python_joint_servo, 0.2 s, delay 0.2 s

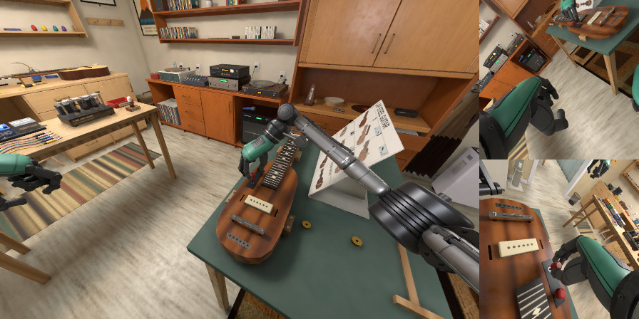R joints 73 21 -51 68 91 -91 -66, 536 -45 919, 0 1 -100, -26 97 1, 12, tips 15 32 125, 24 58 125, 6 60 125, -11 43 56, -22 42 51. L joints 98 108 -81 109 118 -71 -44, 365 450 1005, 0 0 -100, -73 68 0, 13, tips 17 -27 106, 17 -67 108, 6 -43 74, -10 -40 66, -21 -39 59. Torso joints 225. Base. Head 0 30. Camera 136 0 1293, 79 0 -61, 0 -100 0
right.servo_j([1.266, 0.365, -0.899, 1.181, 1.593, -1.583, -1.151])
right.gripper.move(0.012)
right.move_thumb(0.015, 0.032, 0.125)
right.move_index(0.024, 0.058, 0.125)
right.move_middle(0.006, 0.060, 0.125)
right.move_ring(-0.011, 0.043, 0.056)
right.move_little(-0.022, 0.042, 0.051)
left.servo_j([1.712, 1.880, -1.421, 1.895, 2.056, -1.240, -0.771])
left.gripper.move(0.013)
left.move_thumb(0.017, -0.027, 0.106)
left.move_index(0.017, -0.067, 0.108)
left.move_middle(0.006, -0.043, 0.074)
left.move_ring(-0.010, -0.040, 0.066)
left.move_little(-0.021, -0.039, 0.059)
torso.move(0.225)
base.move(0.000, 0.000, 0.000)
head.move(0.000, 0.524)

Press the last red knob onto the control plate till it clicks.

right.servo_j([1.268, 0.344, -0.907, 1.146, 1.581, -1.574, -1.184])
right.gripper.move(0.000)
right.move_thumb(0.016, 0.052, 0.118)
right.move_index(0.023, 0.051, 0.123)
right.move_middle(0.005, 0.047, 0.119)
right.move_ring(-0.010, 0.043, 0.056)
right.move_little(-0.021, 0.041, 0.051)
left.servo_j([1.712, 1.880, -1.421, 1.894, 2.057, -1.240, -0.772])
left.move_thumb(0.017, -0.028, 0.106)
left.move_index(0.017, -0.066, 0.107)
left.move_middle(0.006, -0.044, 0.073)
left.move_little(-0.021, -0.039, 0.060)
